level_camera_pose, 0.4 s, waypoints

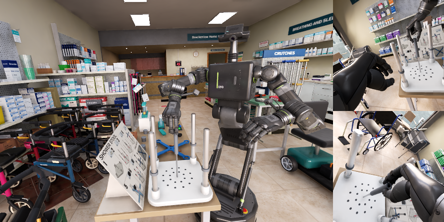R 31 276 651, 1 100 -3, -32 -3 -95, 10, tips 15 33 124, 24 58 126, 6 59 125, -10 43 56, -22 41 51. L 313 282 566, -55 82 14, 79 46 42, 11, tips 15 -34 125, 21 -60 125, 4 -60 125, -12 -61 122, -28 -63 110. Base. Camera 552, -1 26 96, 100 4 0
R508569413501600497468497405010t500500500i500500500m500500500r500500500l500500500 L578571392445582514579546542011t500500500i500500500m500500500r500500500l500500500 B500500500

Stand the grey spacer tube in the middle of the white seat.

R508587413501600498468498405000t501509498i498493498m500496498r500499500l501499501 L578571391445582514579546542012t500501500m500500499r500499500
